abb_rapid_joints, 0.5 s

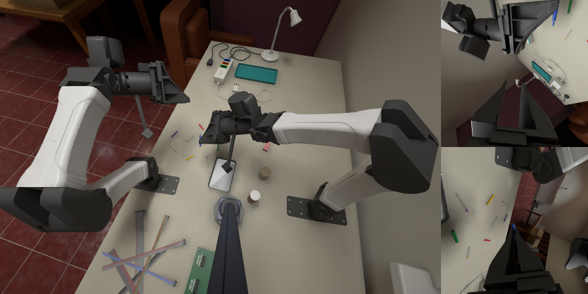R joints 61 3 126 -8 70 53, 194 125 883, 9 87 -49, -38 48 79, 5. L joints -10 -41 125 49 29 7, 247 178 1017, 50 -80 -32, 47 57 -68, 30. Camera -95 11 1388, 48 8 -87, 17 -99 0
T_ROB_R: MoveAbsJ [60.6,2.7,126.3,-7.6,69.8,52.5], vmax, fine, tool0;
T_ROB_R: g_MoveTo 5.1;
T_ROB_L: MoveAbsJ [-9.9,-41.5,124.7,49.2,28.7,6.8], vmax, fine, tool0;
T_ROB_L: g_MoveTo 29.8;

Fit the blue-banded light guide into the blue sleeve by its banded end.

T_ROB_R: MoveAbsJ [65.3,8.4,114.1,21.0,79.9,67.6], vmax, fine, tool0;
T_ROB_R: g_MoveTo 0.0;
T_ROB_L: MoveAbsJ [-10.1,-41.2,124.3,50.2,28.3,6.3], vmax, fine, tool0;
